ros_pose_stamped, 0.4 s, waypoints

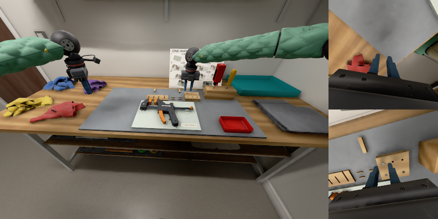R 827 -118 72, 0 0 -100, 1 -100 0, 27. L 624 420 155, 0 0 -100, -87 -50 0, 21. Base. Head 3 38. Camera 147 8 435, 78 4 -63, 5 -100 0
right_pose: {position: {x: 0.8266, y: -0.1183, z: 0.0721}, orientation: {x: -1.000, y: -0.003, z: 0.001, w: 0.000}}
right_gripper: {position: 0.0267}
left_pose: {position: {x: 0.6242, y: 0.4204, z: 0.1555}, orientation: {x: -0.866, y: 0.500, z: -0.001, w: 0.001}}
left_gripper: {position: 0.0206}
base: {forward: 0.0000, left: 0.0000, turn_left: 0.000}
head: {pan: 0.055, tilt: 0.672}

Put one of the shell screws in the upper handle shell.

right_pose: {position: {x: 0.8268, y: -0.1190, z: 0.0489}, orientation: {x: -1.000, y: 0.004, z: 0.001, w: -0.001}}
left_pose: {position: {x: 0.6243, y: 0.4202, z: 0.1554}, orientation: {x: -0.866, y: 0.500, z: 0.000, w: 0.002}}
